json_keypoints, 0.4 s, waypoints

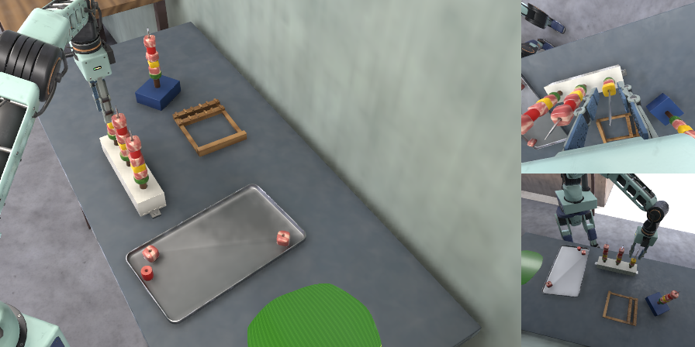R 659 149 175, 0 -1 -100, 65 76 -1, 43. Base. Camera -187 -550 1042, 65 22 -73, 33 -95 1
{"arm": {"points": [659.5, 150.1, 295.1, 638.9, 125.2, 175.3, 679.8, 173.6, 175.0]}, "base": [0.0, 0.0, 0.000]}

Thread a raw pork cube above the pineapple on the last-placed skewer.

{"arm": {"points": [585.7, 173.1, 297.3, 564.7, 147.8, 177.7, 603.8, 197.6, 177.0]}, "base": [0.1, 0.2, 0.000]}
